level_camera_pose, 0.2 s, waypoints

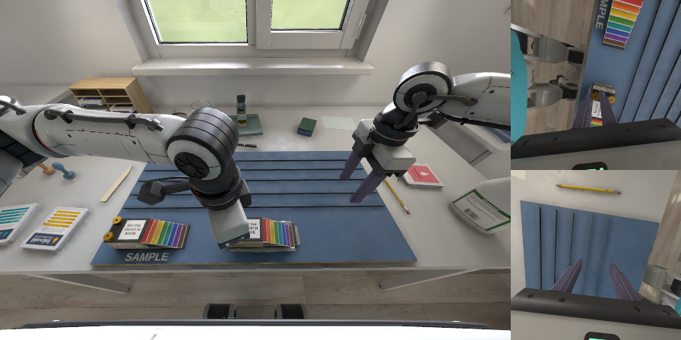R 256 373 269, 0 100 0, 1 0 -100, 66. L -52 380 145, 1 100 0, -37 0 93, 17. Base. Head 0 49. Camera 460, 0 75 66, 100 0 0
R564593317500600500501500400066 L487595286501600500463500593017 B500500500 E500500

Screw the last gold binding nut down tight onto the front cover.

L487595286500600500495500600032
